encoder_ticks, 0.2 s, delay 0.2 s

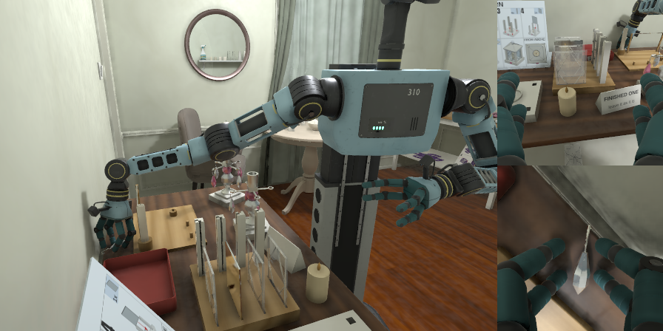R joints -35 49 73 39 60 -72 35, 53 -790 801, 22 -13 -97, -51 -86 0, 28, tips 19 -22 132, 19 22 131, -19 22 131, -19 -22 131. L joints 2 36 -50 133 -110 34 -135, 266 -98 992, 7 -98 -17, -100 -8 0, 112, tips 19 66 131, 19 -66 131, -19 -66 131, -19 66 131. Torso joints 726. Base. Camera 863 -502 1306, -94 13 -32, 14 99 0
1655,2610,2874,2489,2728,1226,2448,28,19,-22,132,19,22,131,-19,22,131,-19,-22,131,2075,2461,1476,3567,802,2430,516,112,19,66,131,19,-66,131,-19,-66,131,-19,66,131,726,0,0,2048

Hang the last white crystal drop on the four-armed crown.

1656,2611,2874,2487,2729,1226,2447,10,19,-10,132,19,13,131,-19,13,131,-19,-13,131,2076,2460,1476,3567,801,2430,517,112,19,66,131,19,-66,131,-19,-66,131,-19,66,131,725,0,0,2048
